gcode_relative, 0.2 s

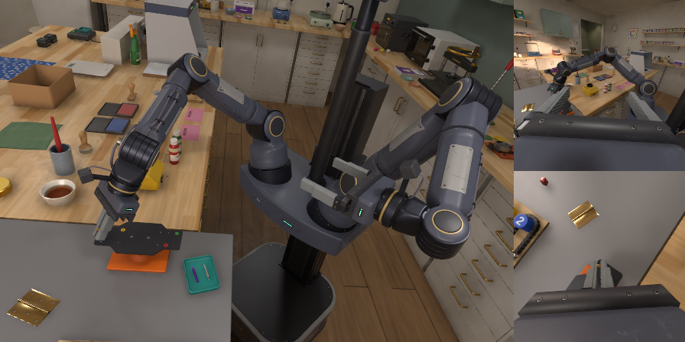R 684 -120 90, 49 -2 -87, -4 -100 0, 5. L 357 215 341, 7 -100 -7, -100 -6 -3, 110. Camera 848 453 702, -62 -52 -59, -71 69 14

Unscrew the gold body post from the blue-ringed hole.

T1 G91 G1 X-0.1 Y-0.5 Z-0.1 A-0.2 B0.0 C20.3 S0.0
T2 G91 G1 X0.1 Y-0.5 Z0.1
